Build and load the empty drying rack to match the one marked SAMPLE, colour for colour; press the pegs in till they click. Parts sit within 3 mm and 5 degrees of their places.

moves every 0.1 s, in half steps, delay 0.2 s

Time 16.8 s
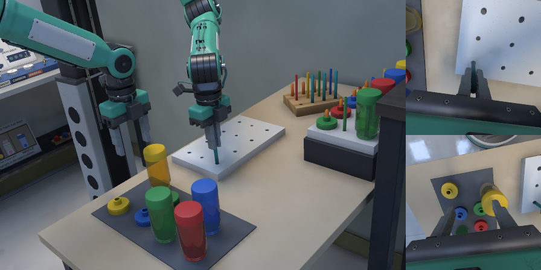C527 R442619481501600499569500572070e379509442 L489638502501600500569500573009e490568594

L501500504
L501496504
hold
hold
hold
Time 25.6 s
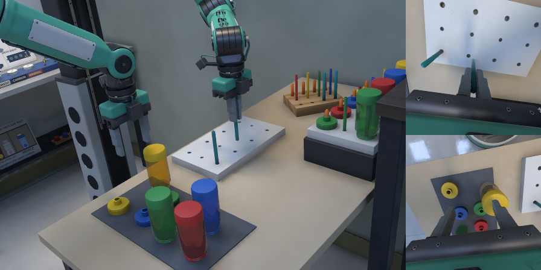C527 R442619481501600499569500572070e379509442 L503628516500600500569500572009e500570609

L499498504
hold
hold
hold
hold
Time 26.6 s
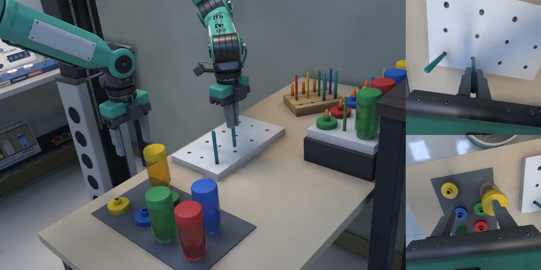C527 R442619481500600499569500572070e379509442 L503631515500600500569500572009e499570609

L500518502
L501522504
L501524504
L501528504500500498500
L501522504
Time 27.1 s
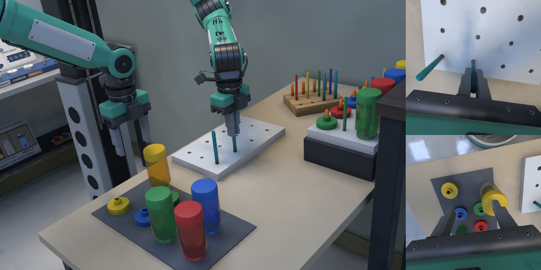C527 R442619481501600499569500572070e379509442 L503637515500600500569501572009e498571608

L501512504
L501504504
L501496504
L501494504
hold
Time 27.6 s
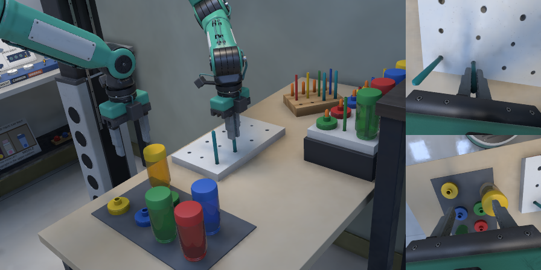C527 R442619481500600500569500572070e379509442 L503638515500600500570500572009e497571608

hold
L501496504500500500513
hold
hold
hold
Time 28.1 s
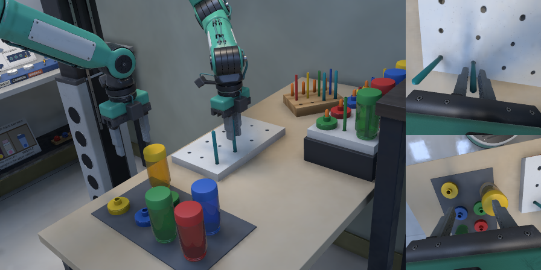C527 R442619481500600499569500572070e379509442 L503638515500600500569500572022e498571608

L500484502
L498458502
L498432502e519490502
L499412504e524488499
L513412514e526488507
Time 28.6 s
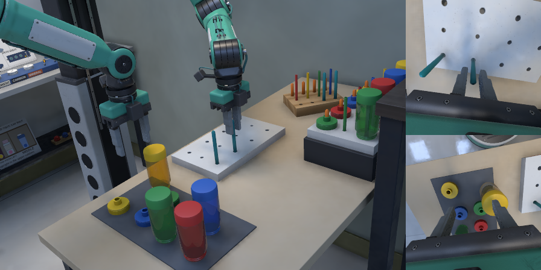C527 R442619481500600499569500572070e379509442 L503629515500600500569500572022e500570609

L535430532e533488522
L555456550
L569478562
L574492567500500500500
L577498569
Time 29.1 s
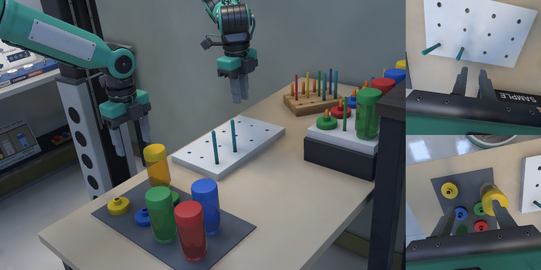C527 R442619481500600499569500572070e379509442 L514613525500600499569500572022e509568618

L576500567
L576500567
L576500567
L576500567
L576502567
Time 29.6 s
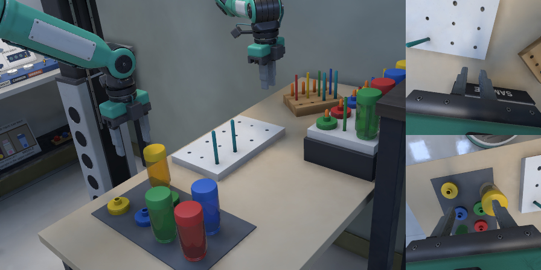C527 R442619481500600499569500572070e379508442 L536613543500600499569500572022e517564635

L576502567
L575500569
L574500567e525472544
L574500567
L576502565
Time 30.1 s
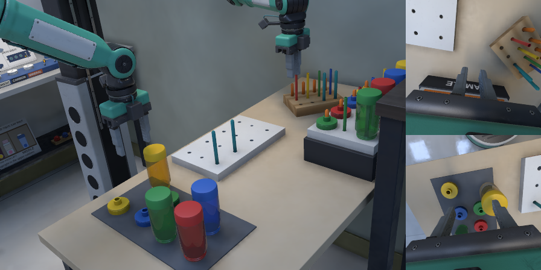C527 R442619481500600499569500572070e379508442 L557614561500600499569500572022e523558649

L576504565
L574506565
L564514559
L552524545
L532522530
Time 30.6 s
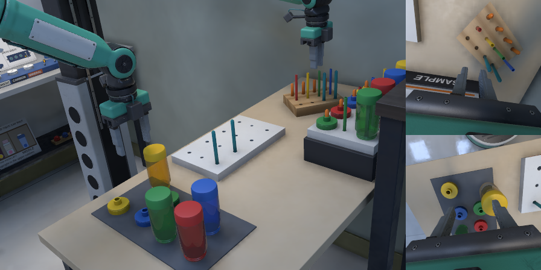C527 R442619481500600499569500572070e379508442 L578617579500600499570500572022e527552657

hold
L500500502
L498498500
hold
L498506500
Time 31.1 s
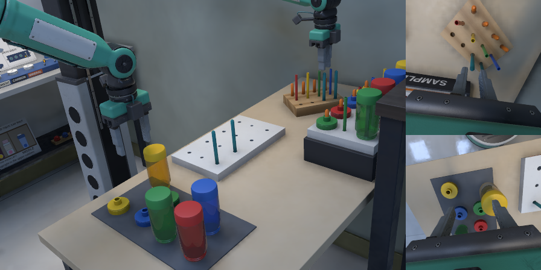C527 R442619481500600499569500572070e379508442 L582620582500600499569500572022e528551657

L498522498
L497544496
L498566498
L496566499
L498548500
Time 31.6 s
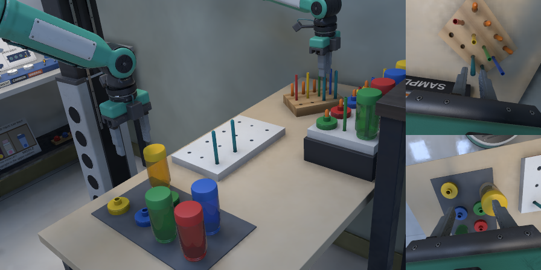C527 R442619481500600499569500572070e379508442 L582632582500600500569500572022e526554654

L498524502
L498508502
hold
hold
hold
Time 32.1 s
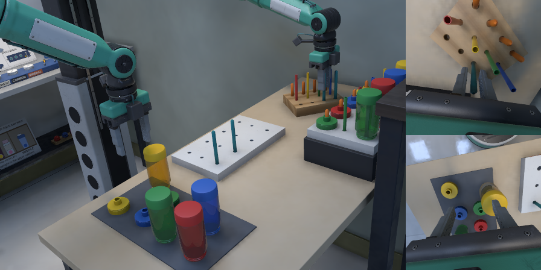C527 R442619481500600499569500572070e379508442 L582637582500600500569500572022e525556651

L498498502500498500478
hold
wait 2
L498482500
L498458500
L496434499
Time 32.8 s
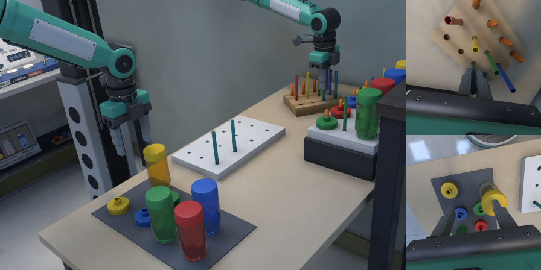C527 R442619481500600499569500572070e379508442 L582637582500600500569500573009e525556652

L491416496
L472428481
L443460458
L425484441
L421496438e488518472
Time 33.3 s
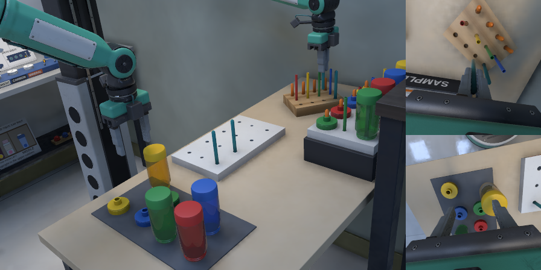C527 R442619482500600499569500572070e379508442 L578619578501600499569500573009e526554656

L421502440
L421504440
L421506440
L421506440
L421506440
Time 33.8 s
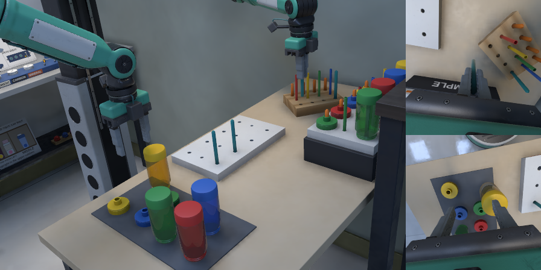C527 R442619481500600499569500572070e379508442 L556619561500600500569500573009e521560647

L421508440
L423506440498500500500
L423506440
L423510442
L424514444
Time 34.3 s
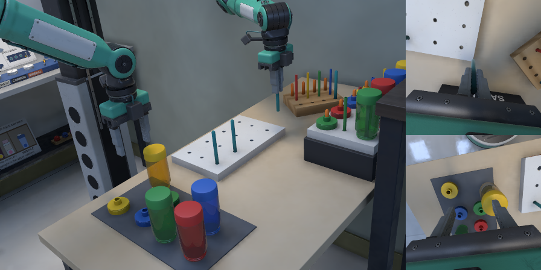C527 R442619481500600499569500572070e379508442 L534621544500600499569501573009e513566634

L431520448500500498500
L447528459
L467524476
L486510492
hold
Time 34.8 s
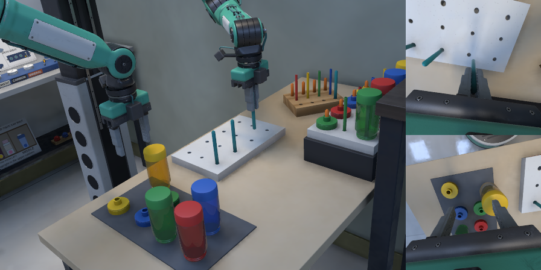C527 R442619481500600499569500572070e379508442 L517627529501600499569500573009e505570622

hold
hold
hold
L499516504
L499530504
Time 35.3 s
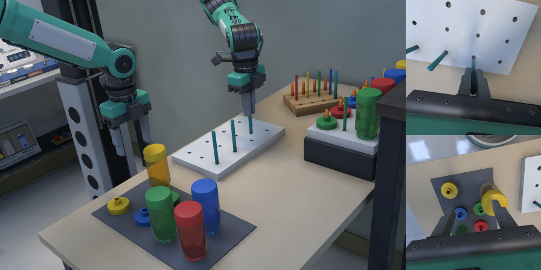C527 R442619481500600499569500572070e379508442 L516628529501600499569500573009e505571622

L499528504
L501520504
L500518502
L498522502
L498526502e501498494
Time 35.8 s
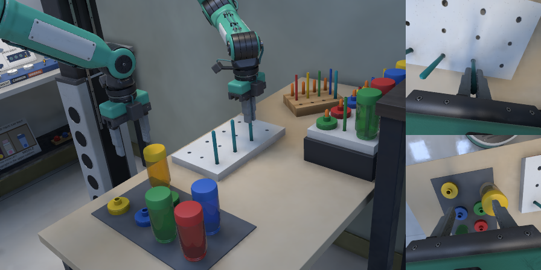C527 R442619481500600499569500572070e379508442 L516635529501600499569500573009e503571622

L498528502
L500522502
L499512504
L499504504
L499498504
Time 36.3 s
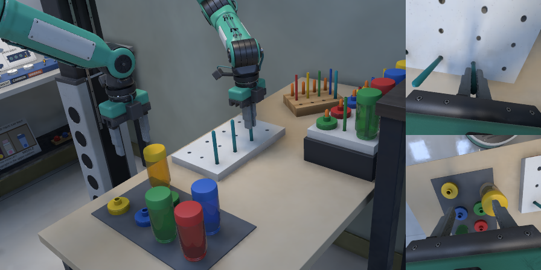C527 R442619481501600499569500572070e379508442 L516638529501600499569500573009e503571621

L499496504
hold
L498496502
hold
L498496502500500500513
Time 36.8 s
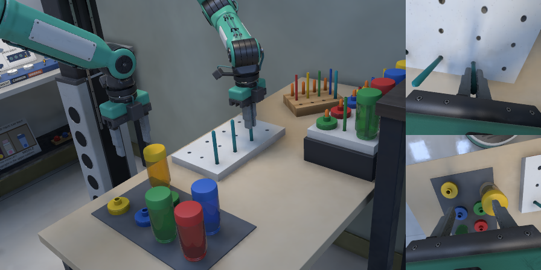C527 R442619481500600499569500572070e379508442 L516638529501600499569500573009e503571622

hold
hold
hold
L500494502
L500472502
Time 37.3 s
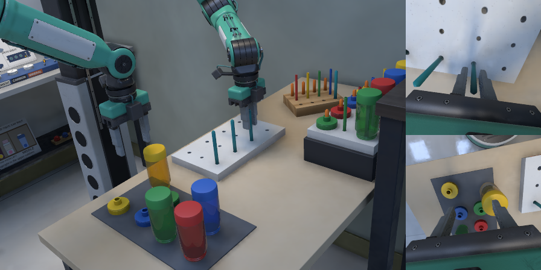C527 R442619481500600499569500572070e379508442 L516638529501600499569500573022e503571622

L501444504
L500420502
L503408506
L525422522
L552444539
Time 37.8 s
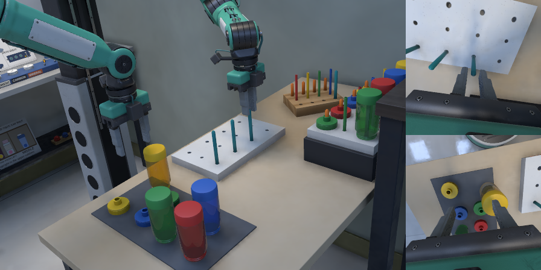C527 R442619481500600499569500572070e379508442 L517619530501600498569500572022e507570623

L571468553500500502500
L579486560
L581496562
L581500562e537476544
L581500562
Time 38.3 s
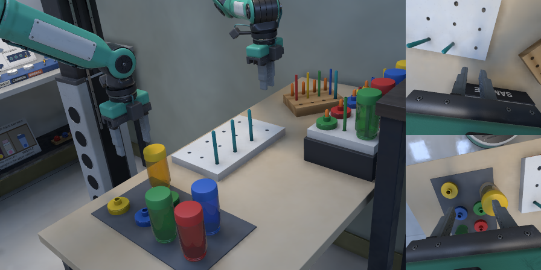C527 R442619481500600499569500572070e379508442 L535614543500600499569501573022e515565635

L581500562
L581500562
L581500560502502500500
L583500559
L583500559500500500500
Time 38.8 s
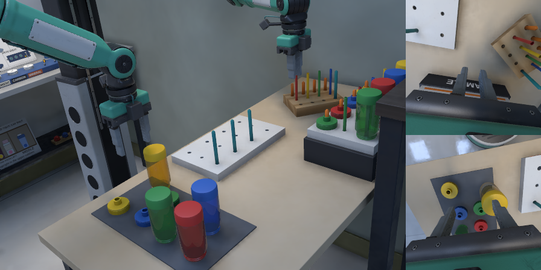C527 R442619481500600499569500572070e379509442 L558614559500600499569500572022e523558646

L581502560
L579504562500500500500
L579506562
L576510556500500500500
L564518547
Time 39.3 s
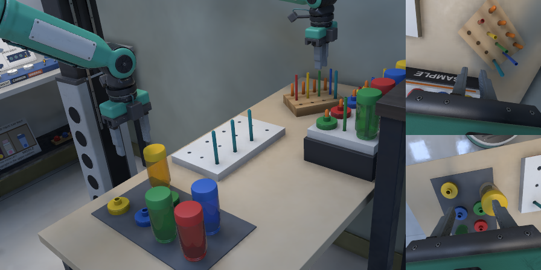C527 R442619481500600499569500572070e379509442 L581616576500600499569501572022e528552653

L545524534
L522516518
hold
hold
hold
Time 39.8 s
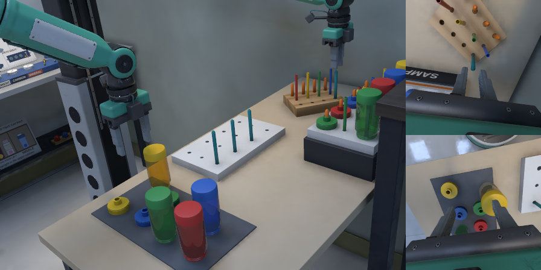C527 R442619481500600499569500572070e379509442 L592620583499600499569501572022e530550652

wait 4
L498498500
hold
hold
L498514500
L498534500
L498556500
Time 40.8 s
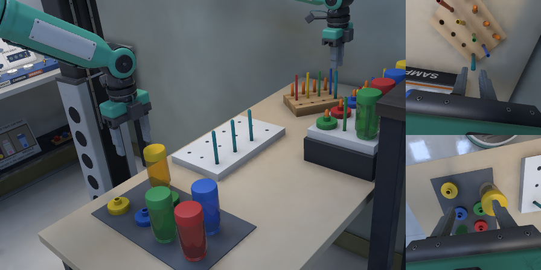C527 R442619481500600499569500572070e379509442 L592621583500600500569501572022e530550652

L498568500
L496556501
L498534500
L498514502
hold
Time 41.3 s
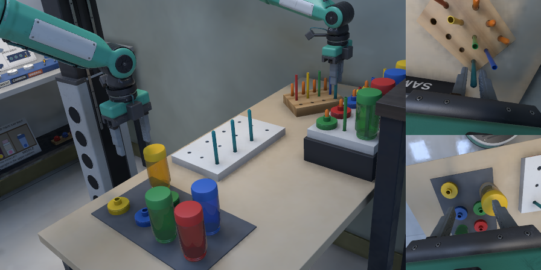C527 R442619481500600499569500572070e379509442 L592636583499600500569501572022e528554645

hold
L498498500
L498498500500500500478
L498498500
hold
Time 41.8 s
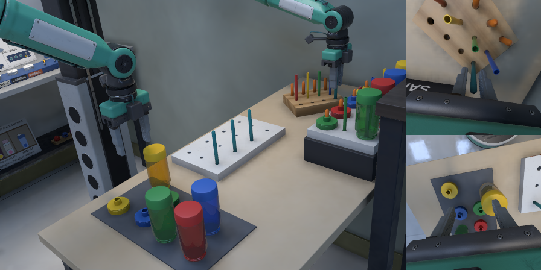C527 R442619481500600499569500572070e379509442 L592637583500600500569501572022e528554645

hold
L498494502
L498472502
L498444500
L491422498
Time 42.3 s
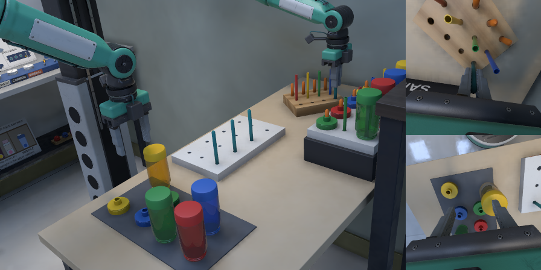C527 R442619481500600499569500572070e379509442 L592635583500600500569500572009e528554647

L480418490e513480524
L452442473
L426474455
L414496447
L414502445
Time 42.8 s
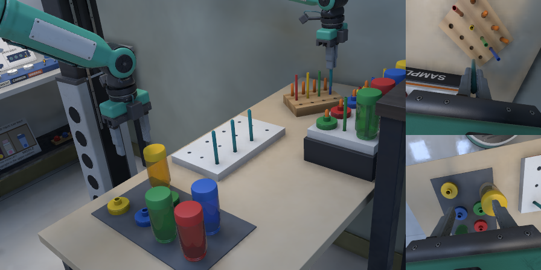C527 R442619482500600499569500572070e379509442 L582619577500600499569500572009e528552653

L414506445
L414508447
L412508448
L414508447
L414508447
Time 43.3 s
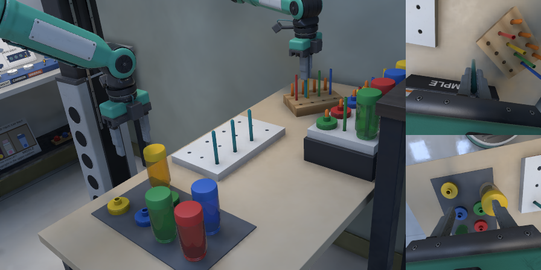C527 R442619481500600499569500572070e379508442 L559620562500600500569501572009e522559647

L414510447
L415514449
L419518451
L435524460
L452528473
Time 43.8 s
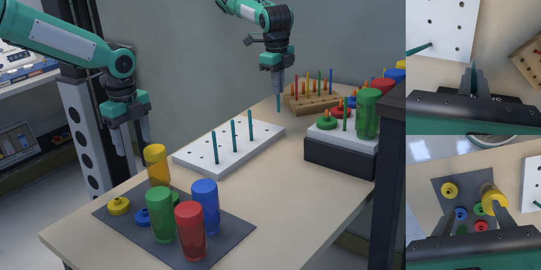C527 R442619481500600499569500572070e379508442 L535624547499600500569501572009e513567638

L475518487
L491506498498500498500
hold
L501498504500500500500
hold
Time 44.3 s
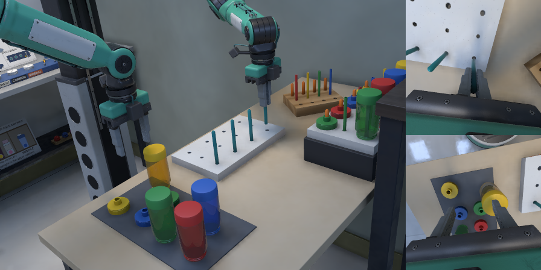C527 R442619481500600499569500572070e379508442 L529629543500600499569501572009e510569635

L500500502
L500512502
L502524502
L501526504
L500520502
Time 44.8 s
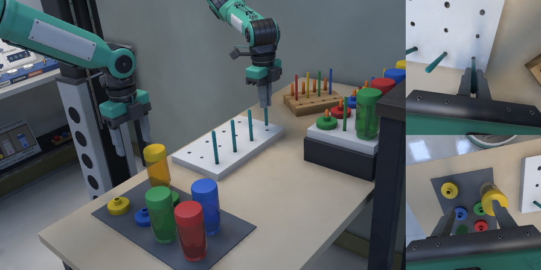C527 R442619481500600499569500572070e379509442 L529631543500600500569500572009e509569634

L498520502
L498522502
L500524502
L500526502e501500494
L499522504
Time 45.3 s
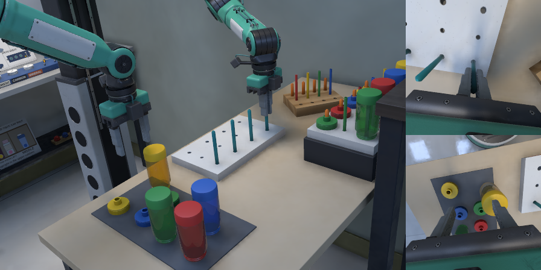C527 R442619481501600499569500572070e379508442 L529637543500600500569500572009e508570633

L501514504
L501504504
L499496504
L499494504
hold
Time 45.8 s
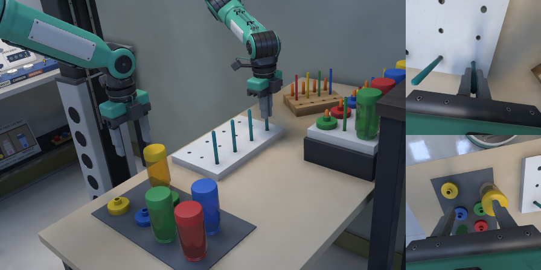C527 R442619481500600499569500572070e379509442 L529638543500600499569501572009e508570633

hold
hold
L500494502500500500513
hold
L498496502
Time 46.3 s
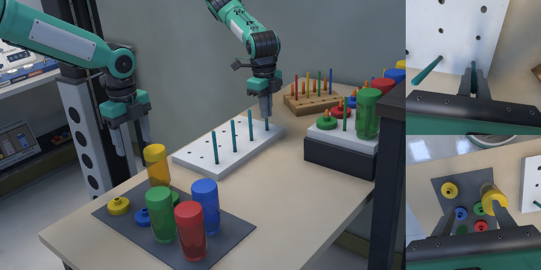C527 R442619481500600499569500572070e379509442 L529638543500600499569501572020e508570634

hold
L498494502
L500470502
L500442502
L498418502
L502406508
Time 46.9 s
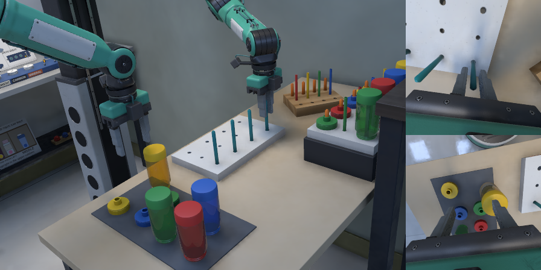C527 R442619481500600499569500572070e379509442 L529633543500600499569501572022e510569634

L517422535
L533450565
L545476587502500500500
L549492594
L549502596
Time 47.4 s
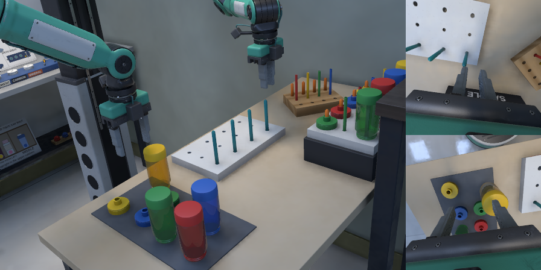C527 R442619481500600500569500572070e379509442 L534614552500600499569501572022e515565646

L549504596e513468579
L547504595e513464577
L549506594
L549512594
L546516591
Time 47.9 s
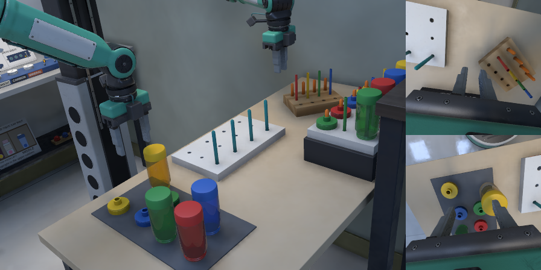C527 R442619481500600499569500572070e379509442 L548615578500600500569500572022e518556669

L537524574
L527528554
L514518528
L503504507
hold
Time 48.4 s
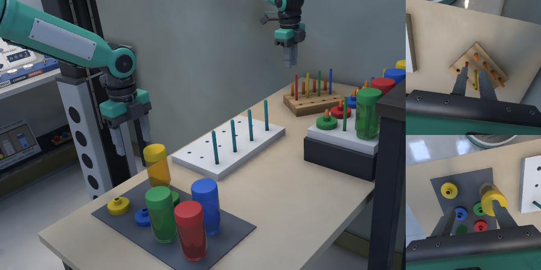C527 R442619482500600499569500572070e379509442 L559622598500600499569500572022e517550680

hold
L496518501
L496540501
L496550501
L498550500
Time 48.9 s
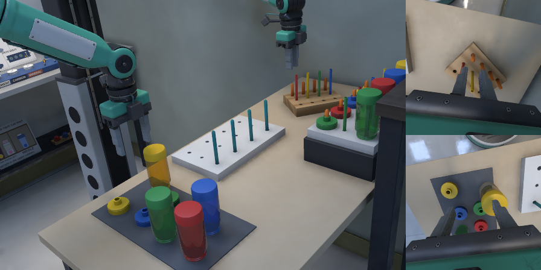C527 R442619481500600499569500572070e379509442 L559625598500600500569500572022e516552679

L498550500
L498548500
L498544500
L498536500500500500500
L498520502
